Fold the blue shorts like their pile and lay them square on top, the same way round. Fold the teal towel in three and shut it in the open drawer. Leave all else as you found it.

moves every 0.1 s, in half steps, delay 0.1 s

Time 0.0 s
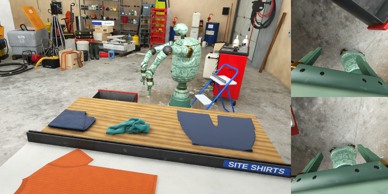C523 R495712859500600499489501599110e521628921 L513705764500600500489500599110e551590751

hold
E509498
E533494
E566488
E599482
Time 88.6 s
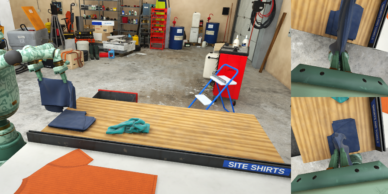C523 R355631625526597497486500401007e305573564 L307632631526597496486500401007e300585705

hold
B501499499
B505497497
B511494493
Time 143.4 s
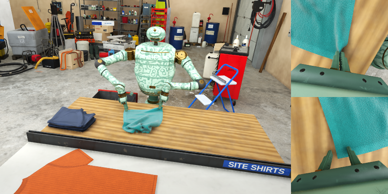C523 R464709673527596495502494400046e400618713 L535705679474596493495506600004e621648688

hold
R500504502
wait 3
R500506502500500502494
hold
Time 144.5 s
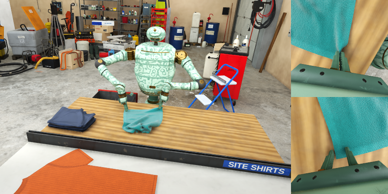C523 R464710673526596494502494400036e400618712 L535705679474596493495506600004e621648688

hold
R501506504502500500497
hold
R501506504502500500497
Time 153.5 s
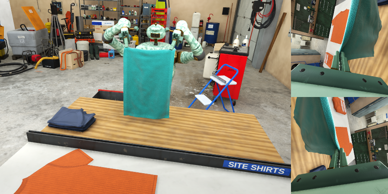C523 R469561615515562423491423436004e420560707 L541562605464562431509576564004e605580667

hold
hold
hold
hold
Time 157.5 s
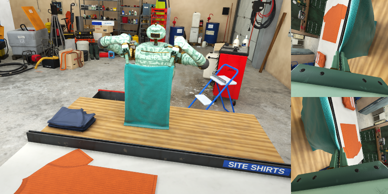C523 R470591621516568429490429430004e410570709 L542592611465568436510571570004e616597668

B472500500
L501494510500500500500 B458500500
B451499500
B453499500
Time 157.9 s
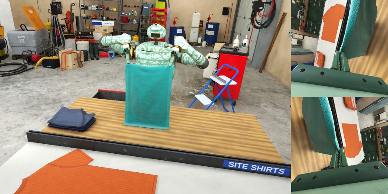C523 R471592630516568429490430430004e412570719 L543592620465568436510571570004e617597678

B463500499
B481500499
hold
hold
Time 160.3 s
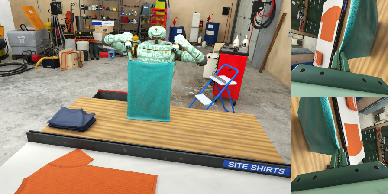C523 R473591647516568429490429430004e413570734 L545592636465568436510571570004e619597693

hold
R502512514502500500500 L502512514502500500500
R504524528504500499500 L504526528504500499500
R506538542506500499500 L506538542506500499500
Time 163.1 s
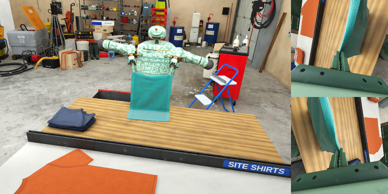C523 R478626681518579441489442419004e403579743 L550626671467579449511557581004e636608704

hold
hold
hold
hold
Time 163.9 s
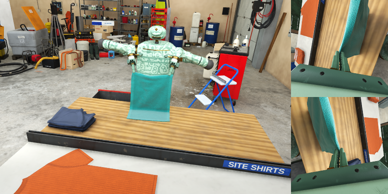C523 R478626681518579441489442419004e403579743 L550626671467579449511557581004e636608704

hold
hold
hold
hold
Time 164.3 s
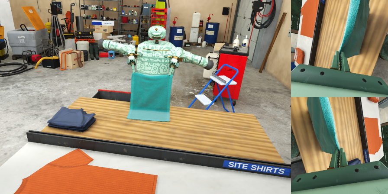C523 R478626681518579441489442419004e403579743 L550626671467579449511557581004e636608704

hold
hold
hold
hold
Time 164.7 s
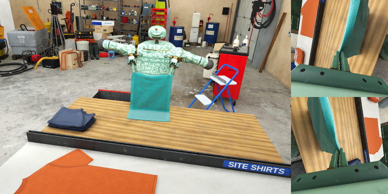C523 R478626681518579441489442419004e403579743 L550626671467579449511557581004e636608704

hold
hold
hold
R499506510508500499500 L501506510508500499500
R501516518518500497500 L501514520516500498500
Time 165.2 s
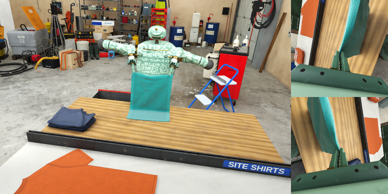C523 R478626681518579442489443419004e403579743 L550626671467579449511557581004e636608704

R502524528526498496500 L502524530524498496500
R503530534530498496500 L504532538530498496500
R504534538534498495500 L504534542534498495500
R504538538534498497500 L502536542536498497500
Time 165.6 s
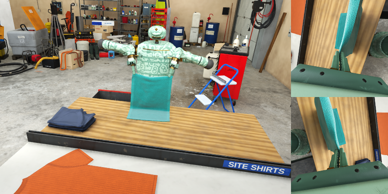C523 R479631687521588457488459410004e403579743 L550632678469588464512541590004e636607704

R502540538534498497500 L502538540534500497500
R502540538534500497500 L504542542534500497500
R504540540534500495500 L504542542534498495500
R504542540534498495500 L504542544534498495500
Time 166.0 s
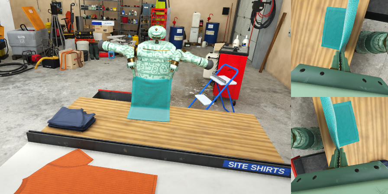C523 R479640695523595480488483402004e403581741 L551641686472595486512518598004e636607704

R502546540530498496500 L502544544530500496500
R502548542528498498500 L503548546528498498500e499530504
R502548544526498498500 L503550548526498498500
R503552546526498498500 L504552552526498498500
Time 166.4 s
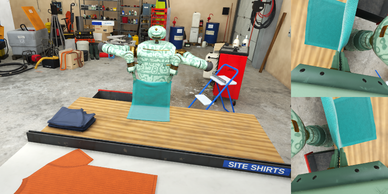C523 R480648702526597499489502401004e403585739 L552649694474597504511499599004e636612704

R502556544524498496500 L503556550526498496500
R502556540524498496500 L502556544524498496500
R501556532524498498500e508530483 L501558534524498498500
R502558524524498498500e513526478 L504558526524498498500
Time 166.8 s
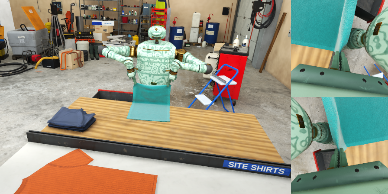C523 R480662712528594518491522403004e403592737 L552662706476594523509479597004e636618706

R502562514522500499500 L502562514522500499500
R501562506518500497500 L501562504518500497500
R498564500514500498500 L500564498516500498500
R497562494512500500500 L499562496514500498500
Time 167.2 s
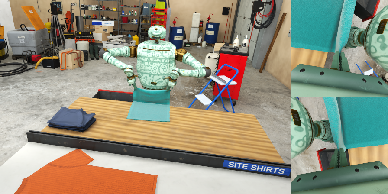C523 R480675714529590533492536407004e406599732 L552676708478590537508464593004e635626707

R498558488512500500500 L500558488512500500500
R499554480512500498500 L499554478512500500500
R497552468512500498500 L497552468512500498500
R496548460512500500500 L496548460512500498500
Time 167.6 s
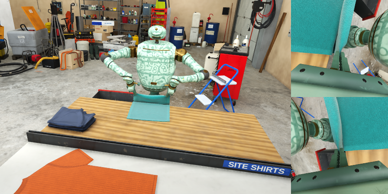C523 R480687711530586541492545411004e410608727 L552688704478586546508455589004e632633708

R496546458512500500500 L498546458512500498500
R498546458512500498500 L498546458512500498500
R496542462512500498500 L496542462512498498500
R497538466512502500500 L497536466512498500500
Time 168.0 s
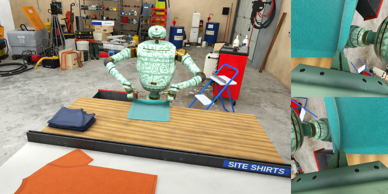C523 R479697702531582549493553416004e418616721 L551698696479582554508447584004e624637705

R498528472510502501500 L498528472510500501500
R499520480506500501500 L499520480506500499500
R499510490504500499500 L499510490
hold
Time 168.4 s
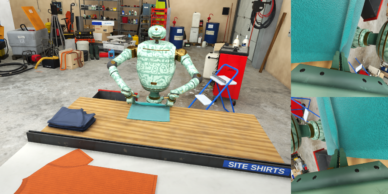C523 R479703696531578554493559419004e426622718 L551704690479578559507441581004e617640703

R500500500500500500500
L502498500
L502498500502500500500
hold
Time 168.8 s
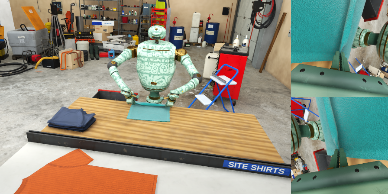C523 R479703696531578554493559419004e427623717 L551704690479578559507442581004e616641702

hold
hold
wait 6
R500498498500500500528 L500500498500500500528
R499500494 L499500494
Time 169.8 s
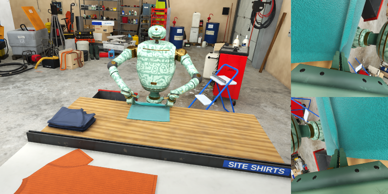C523 R479703696531578554493559419004e427623717 L551704690479578559507441581004e616641702

hold
hold
R500498502
hold
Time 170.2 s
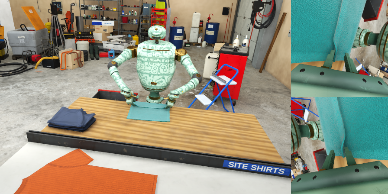C523 R479703695531578554493559419032e428623717 L551704689479578559507441580032e616641702

hold
hold
R498496486496500501500 L498496486496500501500
R496494470492500501503 L496494470492500501503
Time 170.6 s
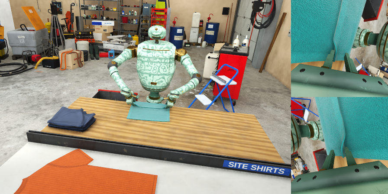C523 R479703695531578554493559419032e427623717 L551704689479578559507441581032e616640702

R496488456488500502500 L496488456488500502500
R494484448484500502505 L496482448484500500503
R496476444478500501500 L496474446478500501500
R496470446474500502500 L496470446474500502503
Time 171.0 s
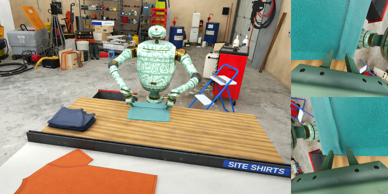C523 R477700685530583546492551414039e429621716 L550701679479583551508450586038e613639700

R496468448472500502500 L496470448472500502500
R498470446470500502505 L498472446470500502500
R498476444470500502500 L498474446470500502500
R500476443470500502500 L498476446470500502504
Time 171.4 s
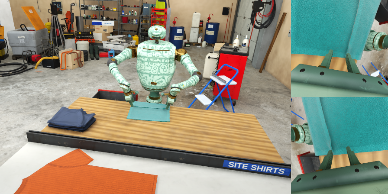C523 R477695675529591531492534406044e427617716 L549696669477591535508466594041e615635698

R498480446470500502500 L498478446470500502500
R498480448472500502500e496482499 L500480445472500502500
R500486458478500501500 L500486458478500501500
R500490470484500502503 L500490472484500502500
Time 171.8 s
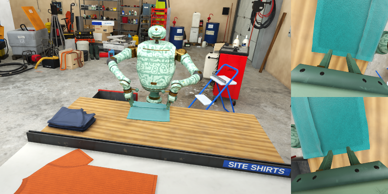C523 R477691664527596511491514401044e426613715 L549691657476596516509486599045e616633698

R500494484490500501500 L500494486490500501500
hold
hold
hold
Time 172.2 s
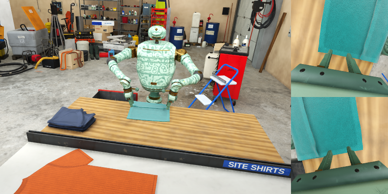C523 R476689659526596503491506401047e426612715 L549690653475596508509494599045e616633698

hold
B501500500
B505500500
B510500500
B515500500
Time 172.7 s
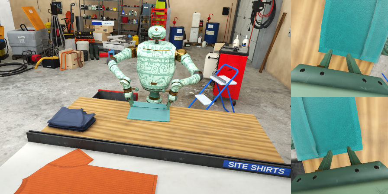C523 R476689659526596503491506401047e426612715 L549690653475596508509494599045e616633697

B518500500
B520500500
B521500500
B520500500
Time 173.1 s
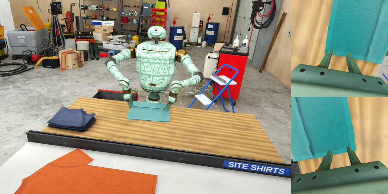C523 R475689650526596504491506401047e425612708 L547690644475596508509494599045e615633690

L500500500 B517500500
B514500500
B509500500
hold
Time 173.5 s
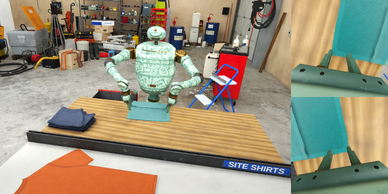C523 R474689644526596504491506401047e424612700 L546690637475596508509494599045e614633683

hold
R500500502 L501498504
R498510498 L502508500
R497522494500502500500 L503522495
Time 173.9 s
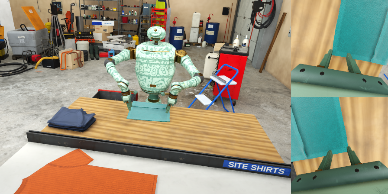C523 R474690643526596504491506401047e424612699 L546690637475596508509494599045e614633682

R495534491 L503534495
R495544493500502500500 L503540495500498500500
R495548495500504500500 L503544495
R497548496 L502546498
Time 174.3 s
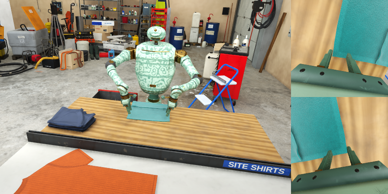C523 R473698642527596504490507401047e426617699 L547698636475596508508494599045e612636683

R500548498 L502548500
R500544500 L500546502
R500536502 L500538502
R500524502 L500526500
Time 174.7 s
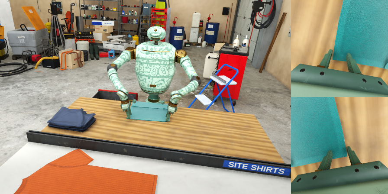C523 R473708641527596503489507401047e430624699 L547708636475596508508494599045e610641684

L500514500
R500504502498500500497 L500504502
R500504502500500500490
hold
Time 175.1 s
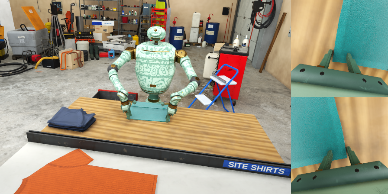C523 R473709641527596503489506401037e430626699 L547710636475596508508494599045e608642685

R498504500500500500509
hold
hold
hold
